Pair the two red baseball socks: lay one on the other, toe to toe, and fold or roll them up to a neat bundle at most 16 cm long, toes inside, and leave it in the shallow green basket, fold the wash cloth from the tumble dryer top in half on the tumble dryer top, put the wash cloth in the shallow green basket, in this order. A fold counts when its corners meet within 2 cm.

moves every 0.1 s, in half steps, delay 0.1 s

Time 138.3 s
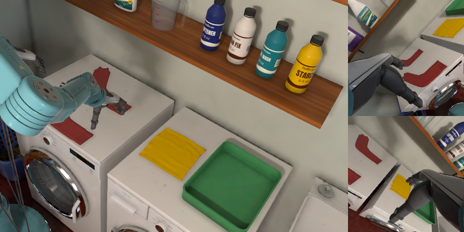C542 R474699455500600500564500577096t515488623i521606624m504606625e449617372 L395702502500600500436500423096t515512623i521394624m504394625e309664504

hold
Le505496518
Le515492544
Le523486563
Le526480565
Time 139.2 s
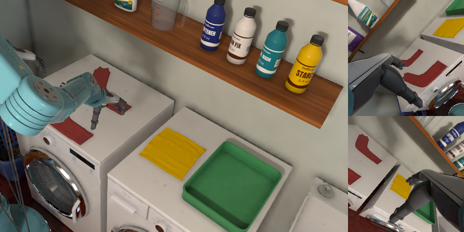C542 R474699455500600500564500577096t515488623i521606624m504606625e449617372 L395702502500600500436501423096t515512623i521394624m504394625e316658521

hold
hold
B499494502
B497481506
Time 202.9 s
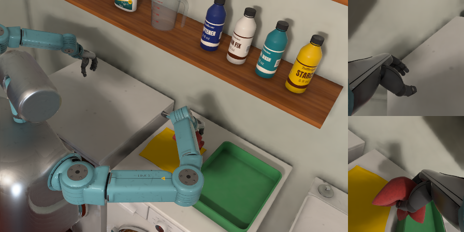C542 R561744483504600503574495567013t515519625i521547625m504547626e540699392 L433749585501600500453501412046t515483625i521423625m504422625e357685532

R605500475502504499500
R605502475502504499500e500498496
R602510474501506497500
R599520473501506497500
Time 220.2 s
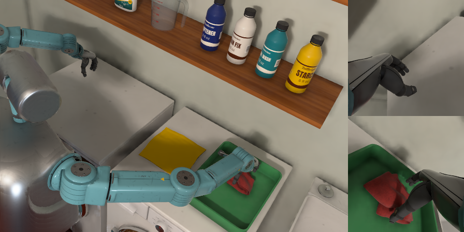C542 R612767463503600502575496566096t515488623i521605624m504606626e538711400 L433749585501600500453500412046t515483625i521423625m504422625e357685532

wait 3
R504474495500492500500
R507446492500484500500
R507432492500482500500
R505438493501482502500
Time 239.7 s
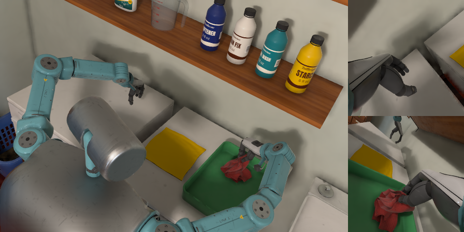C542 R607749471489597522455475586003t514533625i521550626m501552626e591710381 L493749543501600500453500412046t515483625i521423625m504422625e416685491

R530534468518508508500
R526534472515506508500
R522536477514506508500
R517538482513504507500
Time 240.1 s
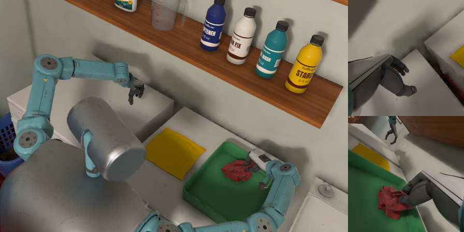C542 R613756465485593534461462584003t514534625i521550626m501552626e593718371 L493749543501600500453500412046t515483625i521423625m504422625e416685491

R513538486512504505500
R511538487509504504500
R509536488508504502500
R505522493
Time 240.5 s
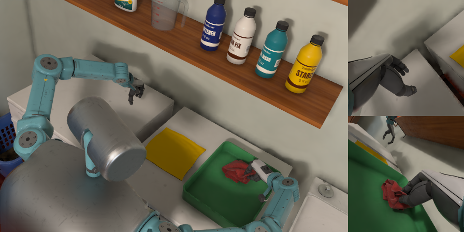C542 R616764462482589542466454582003t514534625i521550626m501552626e592724368 L493749543501600500453500412046t515483625i521423625m504422625e416685491

Rm504486492
hold
hold
hold
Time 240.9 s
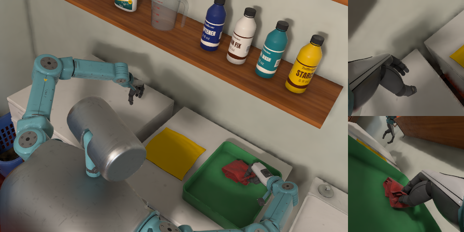C542 R616766461483588543466453582003t514534625i521550626m505553627e592726367 L493749543501600500453500412046t515483625i521423625m504422625e416685491

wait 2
R497500504
R497498506t505534485i497480490m500490494
R495498507t502512495i499500498m499505498
R495498507t501490499i500519500m499518498
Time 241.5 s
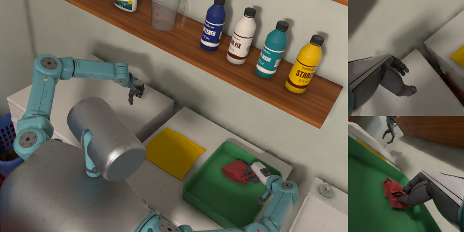C542 R616766462483588543466453582003t515534625i522551626m505554627e592726368 L493749543501600500453500412046t515483625i521423625m504422625e416685491

R495498507t500483500i499522500m500515499
R495498507t501481500i499522498m500517499
R495498507t500490500i500511499m500508500
R497498506t500498500i500503500
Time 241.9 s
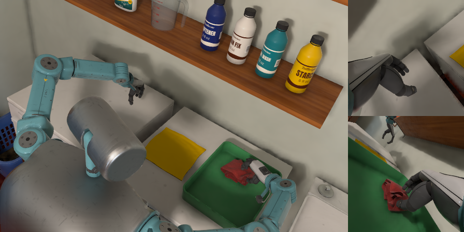C542 R614765464483588543466453582039t515519624i521574625m504573625e591726369 L493749543501600500453500412046t515483625i521423625m504422625e416685491

R497498506
R497496506
R497480504495502498500i500499500
R498464501489504497500
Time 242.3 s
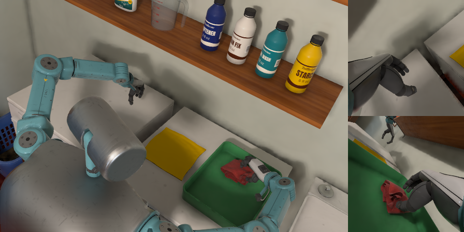C542 R614764465483589543466454582041t515519625i521575625m504575625e591726370 L493749543501600500453500412046t515483625i521423625m504422625e416685491

R499456498485508494500e517460482
R497456499484510495500t500497500i500502500m500502500e517458482
R495458498482520496500i500503500e518458474
R490464499483528498500m500502500
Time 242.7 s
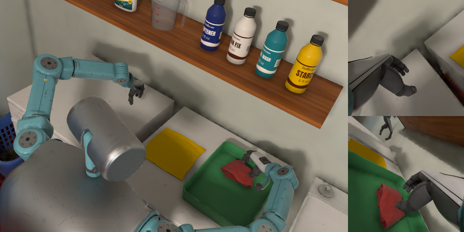C542 R613756464488593534471464589043t515518625i521575625m504576625e594719366 L493749543501600500453500412046t515483625i521423625m504422625e416685491

R487462498485534497500i500501500
R486464496483534498500
R487464498483534498500
R488468499483532498500
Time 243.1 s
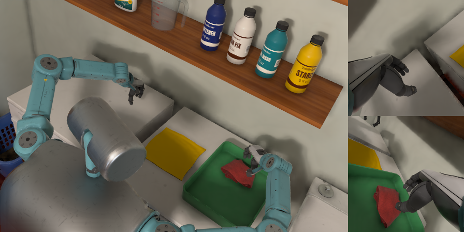C542 R611748464498597523492477597046t515516625i521577625m504577625e597709361 L493749543501600500453500412046t515483625i521423625m504422625e416685491

R493480499488522499500
hold
hold
hold
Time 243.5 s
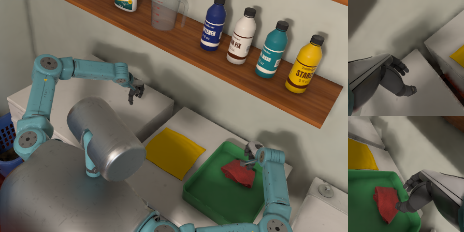C542 R610745463501599517505483598046t515516625i521577625m504577625e598704361 L493749543501600500453500412046t515483625i521423625m504422625e416685491

hold
hold
R498500501
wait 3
R472510531496512502500 L539506488500506500500
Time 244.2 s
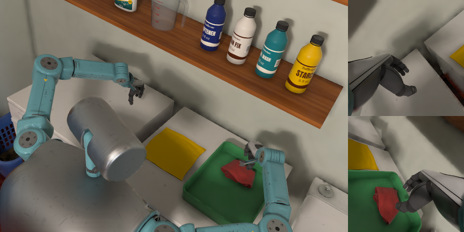C542 R610745463501599517505483598046t515516625i521577625m504577625e598704361 L493749543501600500453500412046t515483625i521423625m504422625e416685491

R444518565492522502500e485486565 L579514473500514500500
R430524581489526501500 L596518468500516500500
R434522579489528501500 L595518469500516500500
R432522576490528503500 L595516469500516500500e580510496
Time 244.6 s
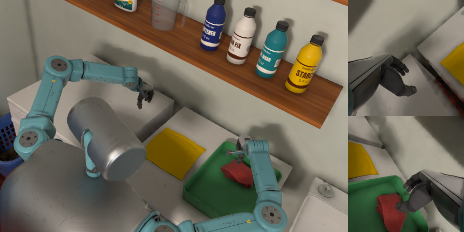C542 R601748474501599512517488598046t515516625i521577625m504577625e595702372 L506751539500600500447500415046t515483625i521423625m504422625e426686492

R432520576490528503500 L592520468500516500500e579510491
R433522577490528503500 L581528472500512500500
R435526574489526501500 L569538476502506499500
R441534564492518502500 L558546482502502499500
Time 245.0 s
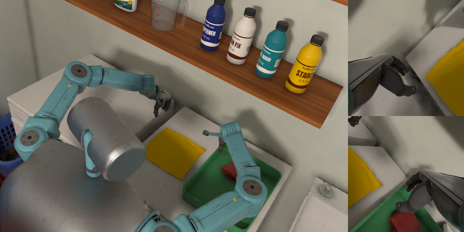C542 R586753490500600504537496593046t515516625i521577625m504577625e584702393 L525756533500600499438499422046t515483625i521423625m504422625e443689490

R450540554497510499500 L549548485
R458546548 L529532491
R464546542
R477530524 L500500500
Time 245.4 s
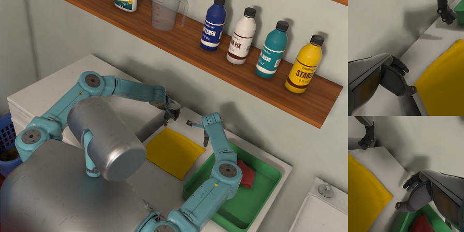C542 R575761502500600500546500589046t515516625i521577625m504577625e569706407 L535765529500600500437500422046t515483625i521423625m504422625e453696488

R491510509500500500500
hold
hold
hold
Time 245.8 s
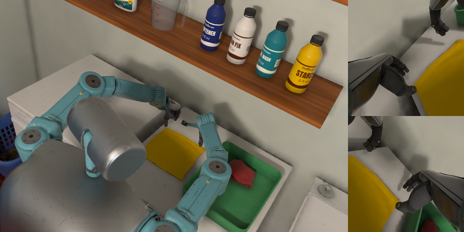C542 R572765505500600500546500589046t515516625i521577625m504577625e564708411 L535765529500600500437500422046t515483625i521423625m504422625e453696488

hold
hold
L500498500
hold
hold
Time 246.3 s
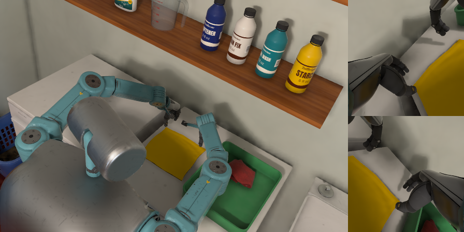C542 R572765505500600500546500589046t515516625i521577625m504577625e564708411 L535764530500600500437500422046t515483625i521423625m504422625e453696488

hold
R500522500 L500522500
R499542503500498500500 L498542501
R499548503e487520505 L498548501
R498540501e488514504 L498540501
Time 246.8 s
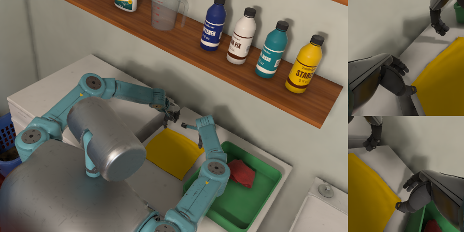C542 R572769505500600500545500589046t515516625i521577625m504577625e563711411 L535769529500600500437500422046t515483625i521423625m504422625e453698488

R500534500e490516503 L499536498
R500532500t500503500i500497500m500498500e490518503 L500530500t500497500i500502500m500502500
R499522498t500506500i500495500m500495500e497510499 L499520498t500495500i500505500m500505500
R497510495t500506500i500495500 L496508497
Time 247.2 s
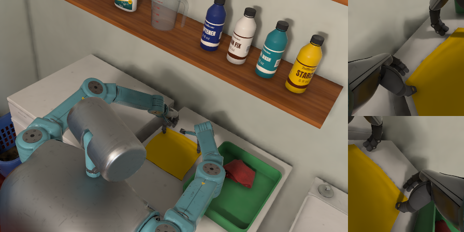C542 R572776505500600500545500589045t515516624i521576625m504576625e560714412 L535776529500600500437500422045t515483625i521424625m504424625e455703487

R497510495t501505500i500495500m500495500 L496510497t500495500i500504500m500505500
R500510496t501505500i500495500m500495500 L496508497t500495500i500504500m500505500
R500510496t501504500i500495500m500495500 L496508497t500495500i500504500m500505500
R500510496t501504500i500495500m500495500 L496508497t501495500i500504500m500505500
